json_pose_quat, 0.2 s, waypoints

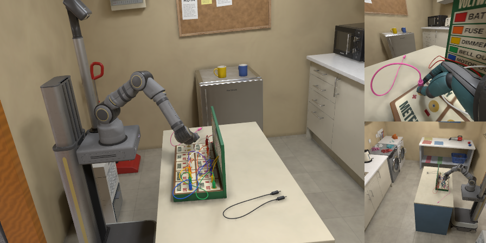R 449 -26 67, -36 62 -69, 88 48 -2, 2, tips 13 29 105, 13 50 106, 6 38 53. Base. Camera 452 -1464 756, -2 93 -37, 100 -2 -9
{"arm": {"position": [0.449, -0.026, 0.067], "rotation": [0.340, -0.471, -0.791, -0.192], "gripper": 0.002, "thumb": [0.013, 0.029, 0.105], "index": [0.013, 0.050, 0.106], "middle": [0.006, 0.038, 0.053]}, "base": [0.000, 0.000, 0.000]}

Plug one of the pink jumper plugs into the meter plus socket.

{"arm": {"position": [0.448, -0.025, 0.063], "gripper": 0.000, "thumb": [0.014, 0.037, 0.102], "index": [0.014, 0.043, 0.103], "middle": [0.006, 0.038, 0.054]}}
